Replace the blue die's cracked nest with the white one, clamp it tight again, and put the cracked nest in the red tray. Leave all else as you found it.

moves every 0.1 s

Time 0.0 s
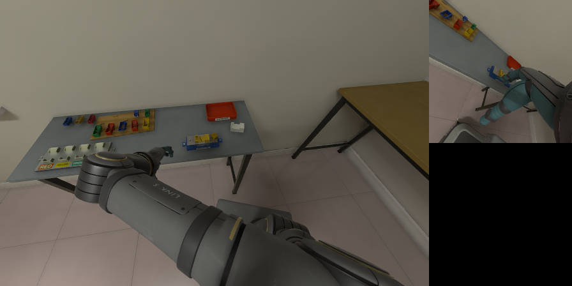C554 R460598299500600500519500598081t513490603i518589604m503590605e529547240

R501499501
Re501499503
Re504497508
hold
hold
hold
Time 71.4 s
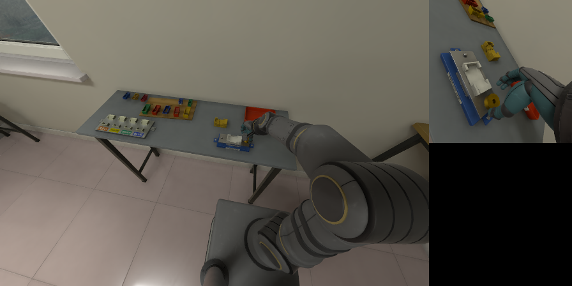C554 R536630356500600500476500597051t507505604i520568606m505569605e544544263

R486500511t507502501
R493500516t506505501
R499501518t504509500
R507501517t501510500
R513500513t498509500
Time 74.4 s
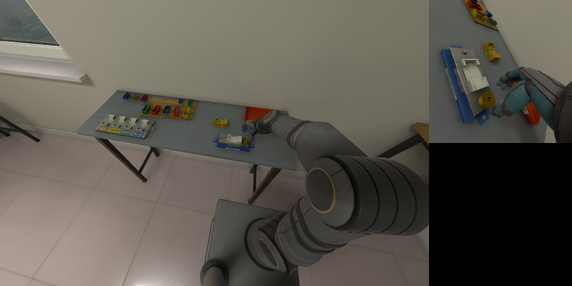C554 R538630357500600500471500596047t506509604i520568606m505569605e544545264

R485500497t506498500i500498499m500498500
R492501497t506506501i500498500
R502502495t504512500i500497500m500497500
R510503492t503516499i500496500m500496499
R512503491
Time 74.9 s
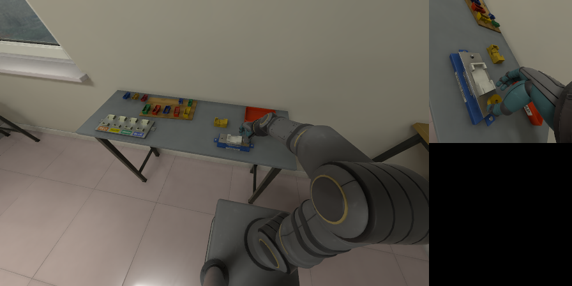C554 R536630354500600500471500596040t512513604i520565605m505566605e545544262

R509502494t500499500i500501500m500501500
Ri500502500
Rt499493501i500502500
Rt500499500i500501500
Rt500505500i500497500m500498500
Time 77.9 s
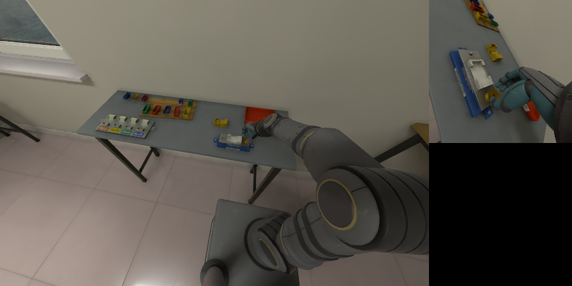C554 R538629353499600500471500596023t515525602i520561605m505561605e546544261

Rt498497502i500496500m500495500
Rt498498502i500496500m500495500
Ri500496500m500495500
Ri500495500m500495500
Rt497498502i500495500m500495500
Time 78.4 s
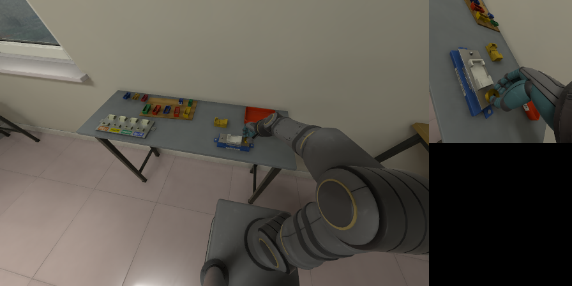C554 R538629353500600500471500596016t515527603i520555605m505554605e546544261

Rt497499502i500495500m501500500
Rt497500501i500495500
Rt497501501i500495500m500501499
Rt497502501i500494500
Ri500499499
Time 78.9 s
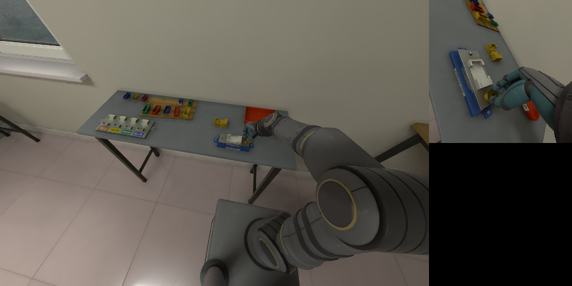C554 R538629353499600500471500596014t515526604i520551606m505555605e546544261

Rt497504500
Rt497505500
hold
Rt498505500
Rt498506500i499499500
hold
R499511500t497507499
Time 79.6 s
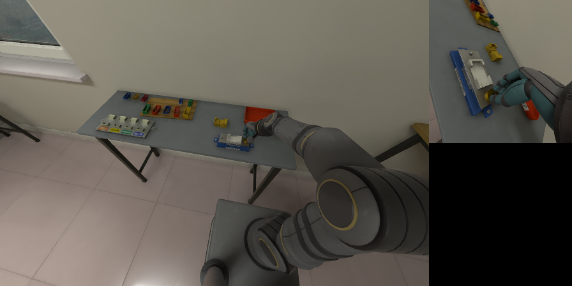C554 R538628353500600500471500596012t515529606i520551606m505555605e546544261

Rt498507498i500498500m500499500
Rt499516494i499493498m500494498
Rt500524490i498489496m500490496
Rt500526488i498490496m499490496
Rt499522490m499494498
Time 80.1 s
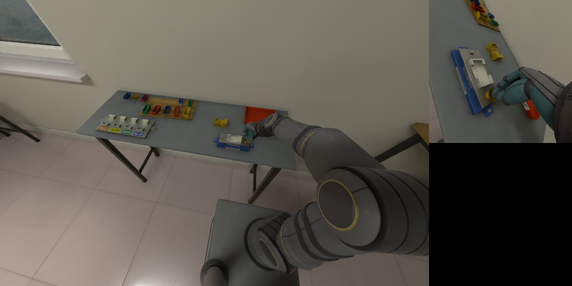C554 R538629353499600500471500596000t516538603i519545604m505545601e546544261

Rt499518491m500498499
R499509501500501499500
R499509501499510499500t501516492
R499508500499520499500
R499508500499528500500m500499500
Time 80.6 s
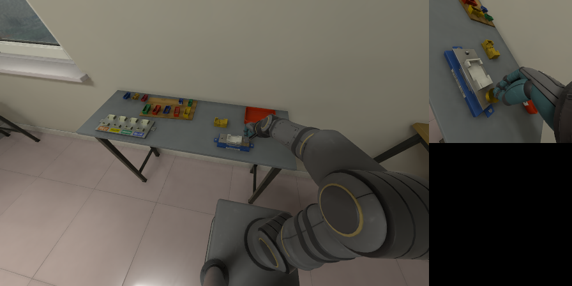C554 R538629353500600500485500599000t512540602i519544603m505545601e546544260

R499508500499530500500
R499508500499531500500
R499508500499534500500
R500508501500538500500
R500508501500540499500
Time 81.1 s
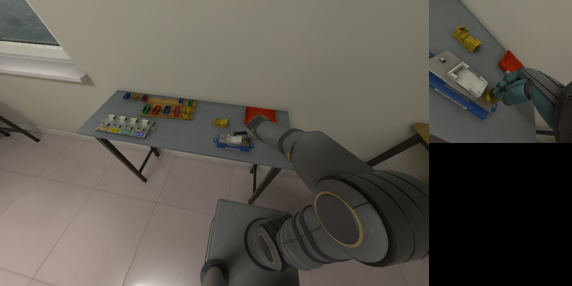C554 R538629353499600500534500594000t512540602i518543602m505545602e544544259

R501508501500541499500
R501507501499540499500
R501507501499538500500
R501507501499535500500
R501507501500528500500
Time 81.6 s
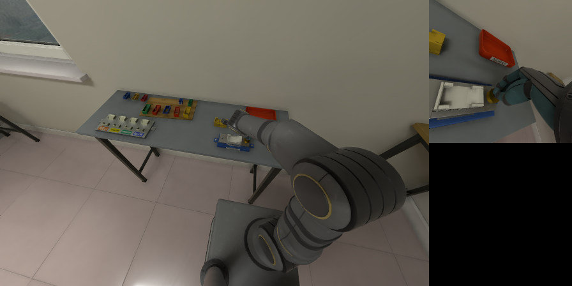C554 R538629353500600501579500562000t512540602i519543602m505545602e540545267

R501507501500518500500t501494503i501506503m500505504
Rt501497503i502503503m500501504
R501507500499502500500
R501508500i501500502m501498502
Rt501498501i501498501m500497501
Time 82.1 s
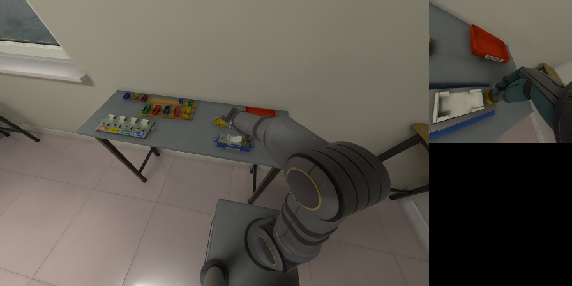C554 R538629353500600501585499553000t512539604i520543605m505545605e539546270

Rt501499500i500499501m500498501
Rt500499500i500502501m500502501
Rt500491501i502510502m500509501
Rt500482501i502515502m500516501
Rt501478500i502521501m500517500
Rt501475501i501522501m500517501
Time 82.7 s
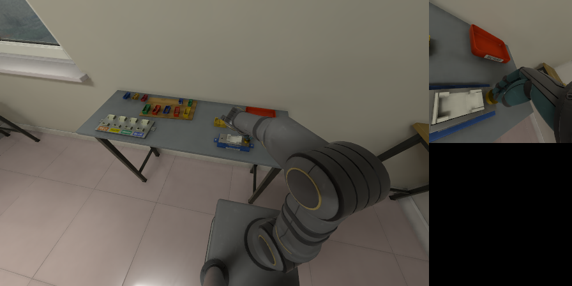C554 R538629353500600501585499553000t512536602i519544603m505553603e539546270

Rt501472501i500524501m501515501
Rt501474502i500522501m500506501
Rt500475502i500512501m500500501
R498507500499493500500t500475503i500499501
R497507500499477500500t500474502i500494501m500498500
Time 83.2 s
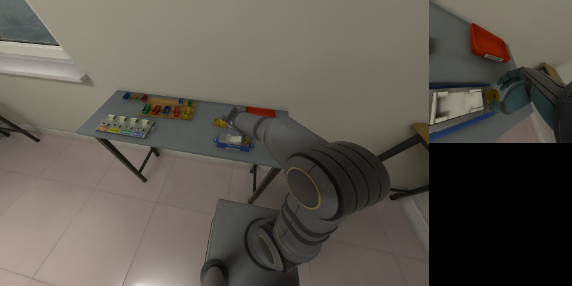C554 R538630352500600500584500554043t513511604i520569605m505564606e539546270

R499503501500461500500t500497501i500494500
R501500500500449500500t499510501
R501500500500448500500t499513501
R501500500500454500500t500509500
R501499500501461501500
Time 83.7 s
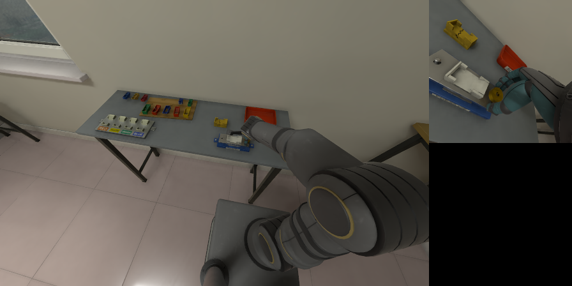C554 R538631352500600499533501595038t513513605i520563605m505564605e543544261

R501499501501466501500
R501500501500468500500
R501500501500469499500t500501500
R501500500500469500500
R500499500501474500500
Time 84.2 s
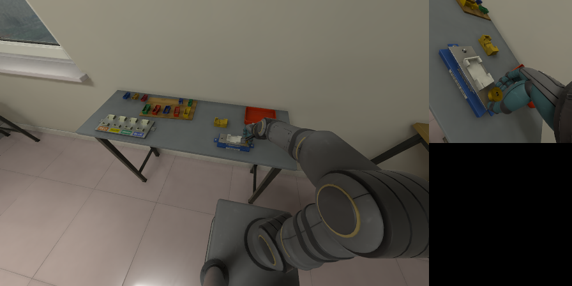C554 R538631352500600499485501599036t513515605i520563605m505564605e546544260

R499499501501483501500
hold
R500500501500498500500
Rt500505500i500496500m500495500
hold
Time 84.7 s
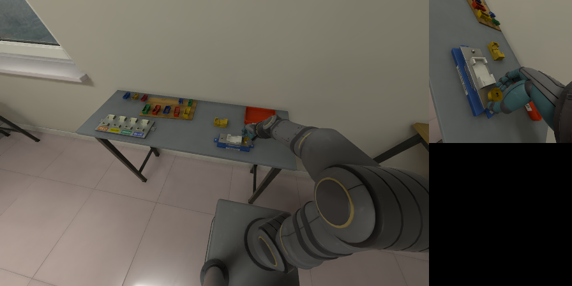C554 R538631352500600500471500596034t513516605i520562605m505563605e545544261

Rt500505500i500496500m500495500
Rt500505500i500496500m500495500
Rt500499500i500496500m500495500
Ri500496500m500499500
Rt500506499i500499500m500498499
Rt501515496i499495498m500494497
Rt502523493i499491497m500489496
Rt502523492i499489496m500489495
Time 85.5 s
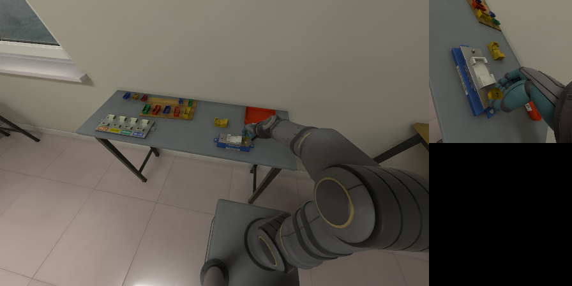C554 R538631352500600500471500596023t513521604i520557605m505556605e545544261

R501500500500505500500i499489497m499489496
R501500500499515500500
R500500500500524500500t502520494i498491498
R500500500500528500500t502515496i498492498m500492497
R500500500500530500500t504517495i498491498m500490497
